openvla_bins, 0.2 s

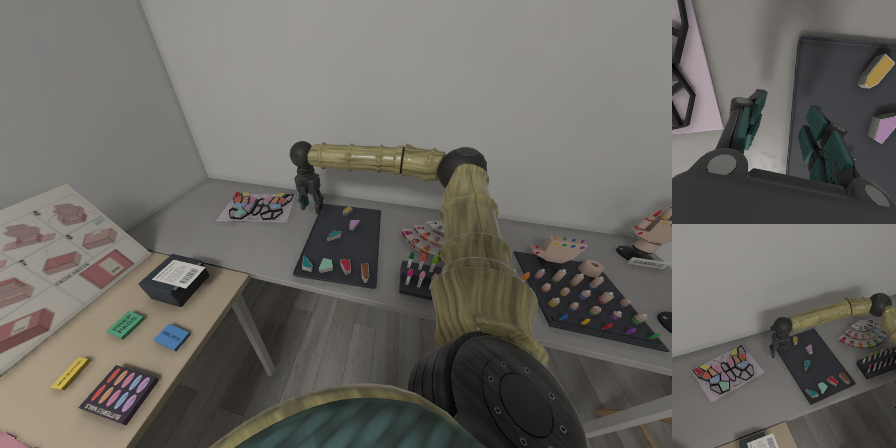R -99 -76 923, 6 68 73, 92 25 -31, 54. Base. Head -39 39. Camera 1388, 0 -78 -62

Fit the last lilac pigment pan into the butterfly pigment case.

169 136 118 136 165 151 123 128 128 128 128 128
